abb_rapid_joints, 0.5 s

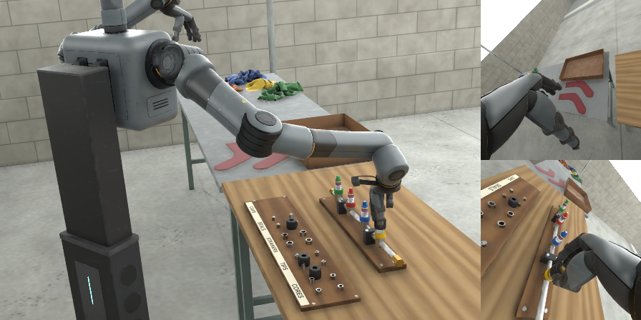R joints -17 60 12 73 99 -61 -73, 357 -620 106, -1 -2 -100, 83 55 -2, 22, tips 16 27 123, 25 64 125, 6 67 124, -14 43 56. L joints 48 66 -20 123 63 -98 51, 559 230 531, 0 0 -100, -100 0 0, 96, tips 17 13 122, 29 -106 123, 6 -107 125, -18 -107 121. Torso joints 875. Base. Camera -1036 -1279 841, 73 59 -34, 61 -79 -7
T_ROB_R: MoveAbsJ [-17.1,59.8,12.3,73.0,99.0,-61.4,-73.1], vmax, fine, tool0;
T_ROB_R: g_MoveTo 21.8;
T_ROB_R: Set_thumb [16.0,27.0,123.1];
T_ROB_R: Set_index [25.0,63.9,124.8];
T_ROB_R: Set_middle [5.6,66.7,124.4];
T_ROB_R: Set_ring [-13.6,43.2,56.1];
T_ROB_L: MoveAbsJ [48.4,66.4,-19.6,123.2,63.3,-97.6,51.3], vmax, fine, tool0;
T_ROB_L: g_MoveTo 96.0;
T_ROB_L: Set_thumb [17.0,12.7,122.0];
T_ROB_L: Set_index [29.1,-106.0,123.5];
T_ROB_L: Set_middle [5.6,-106.9,124.6];
T_ROB_L: Set_ring [-18.0,-107.0,121.0];
Set_torso [874.6];
Set_base [0.0,0.0,0.0];

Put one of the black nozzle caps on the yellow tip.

T_ROB_R: MoveAbsJ [-30.2,50.2,13.3,94.4,53.1,-37.9,0.8], vmax, fine, tool0;
T_ROB_R: g_MoveTo 7.2;
T_ROB_R: Set_thumb [18.1,45.6,117.8];
T_ROB_R: Set_index [24.0,53.8,121.8];
T_ROB_R: Set_middle [5.6,56.9,121.1];
T_ROB_R: Set_ring [-13.4,42.7,56.3];
T_ROB_L: MoveAbsJ [48.6,66.3,-19.8,123.2,63.2,-97.7,51.5], vmax, fine, tool0;
Set_base [-0.1,0.0,0.0];
